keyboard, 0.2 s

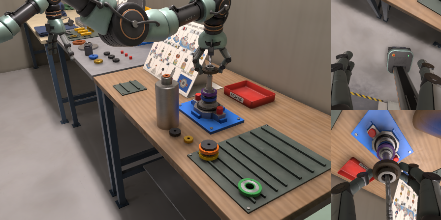R 145 366 959, 3 96 27, -99 -1 14, 49, tips 0 -32 145, 12 33 146, -12 34 146. L -446 370 1195, 0 100 0, 76 0 -65, 126, tips 0 75 145, 12 -74 147, -12 -74 147. Base. Camera 550, -1 48 88, 100 3 0

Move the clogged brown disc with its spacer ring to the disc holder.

R> r36 x15
